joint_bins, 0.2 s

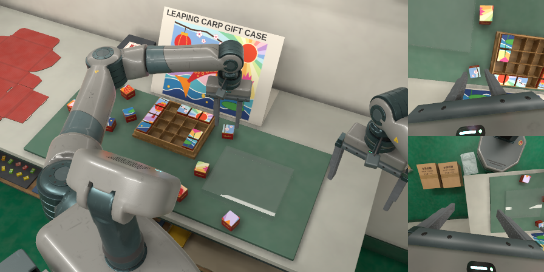R joints 104 35 -84 102 -75 101 -118, 579 -161 1051, 0 0 -100, -12 99 0, 128. L joints 83 47 -81 96 86 -95 83, 636 307 878, -1 0 -100, -58 82 1, 52. Torso joints 629. Base. Camera -91 -339 1921, 46 47 -75, 71 -70 -1

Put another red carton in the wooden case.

128 128 128 128 128 128 128 255 127 127 128 126 128 128 128 109 128 128 128 128
